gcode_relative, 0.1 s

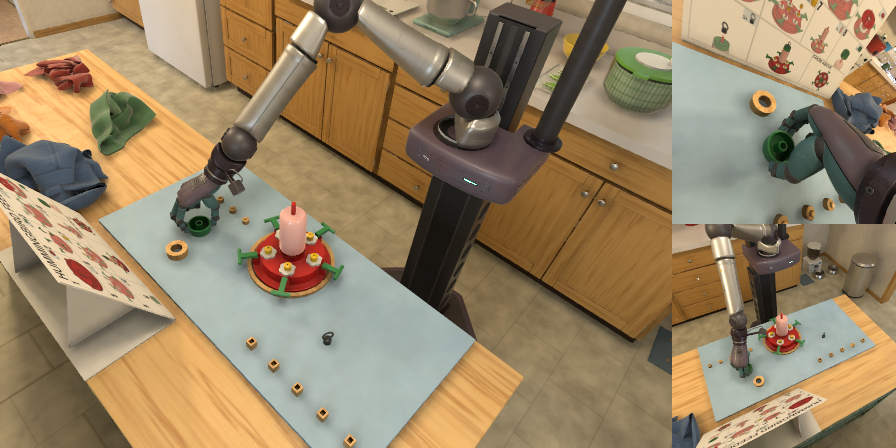R 560 -383 34, 0 0 -100, 87 -50 0, 48, tips 15 15 124, 24 78 126, 6 78 125, -10 40 63, -21 39 57. Base. Camera 987 322 843, -58 -41 -71, -64 76 9

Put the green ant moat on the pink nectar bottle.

G91 G1 X-1.4 Y4.5 Z19.9 A0.0 B0.0 C0.0 S32.5
M100 (little) -0.5 -1.0 -0.5
